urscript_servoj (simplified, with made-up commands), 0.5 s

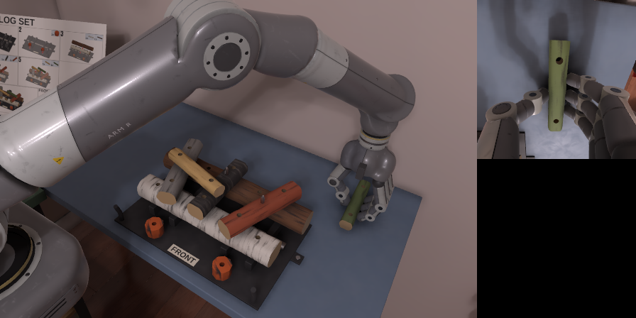R joints 35 57 4 64 -25 68 41, 652 -393 25, 0 -4 -100, 2 -100 4, 24, tips 0 -24 175, 30 23 178, 0 24 177, -30 24 178. Torso joints 725. Base. Camera -12 -451 640, 67 39 -64, 53 -85 3
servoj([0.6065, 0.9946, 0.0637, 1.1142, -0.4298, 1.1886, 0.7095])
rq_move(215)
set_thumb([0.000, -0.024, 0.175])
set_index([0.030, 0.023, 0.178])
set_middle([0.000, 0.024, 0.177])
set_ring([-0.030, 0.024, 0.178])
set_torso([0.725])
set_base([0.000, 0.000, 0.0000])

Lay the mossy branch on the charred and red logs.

servoj([0.6222, 0.7757, 0.0984, 1.2988, -0.4525, 1.2236, 0.5292])
rq_move(240)
set_thumb([0.000, -0.005, 0.167])
set_index([0.030, 0.011, 0.174])
set_middle([0.000, 0.014, 0.175])
set_ring([-0.030, 0.012, 0.174])
set_base([0.000, 0.000, 0.0003])
